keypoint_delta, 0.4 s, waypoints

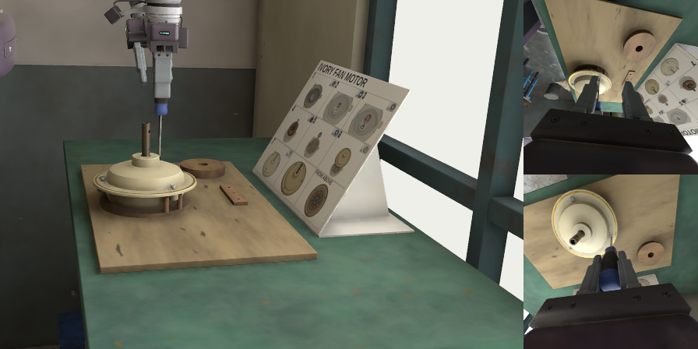R -175 208 1281, 0 100 1, -23 -1 97, 27. L -209 209 1443, 20 89 -40, 95 -9 29, 42. Base. Camera 1238, 2 27 96, 100 -6 0

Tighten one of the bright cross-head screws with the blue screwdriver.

R499499502508499537493500463
